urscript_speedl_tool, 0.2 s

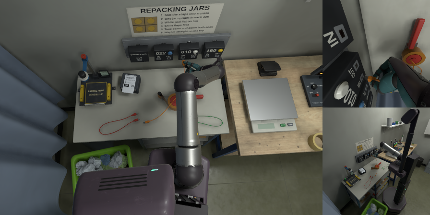R 144 1133 660, -80 8 59, 2 99 -11, 1, tips 16 35 124, 16 56 125, 7 45 63, -10 43 56, -22 42 51. Base. Camera 1353, 0 95 32, 100 0 0

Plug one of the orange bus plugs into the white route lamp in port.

speedl(in_tool([0.024, -0.005, 0.027, -0.01, 0.01, 0.05]), a=5)
rq_move(255)
set_thumb([0.000, 0.000, 0.000])
set_index([0.000, 0.000, 0.000])
set_middle([0.000, 0.000, 0.000])
set_ring([0.000, 0.000, 0.000])
set_little([0.000, 0.000, 0.000])
set_base([0.000, 0.000, 0.00])
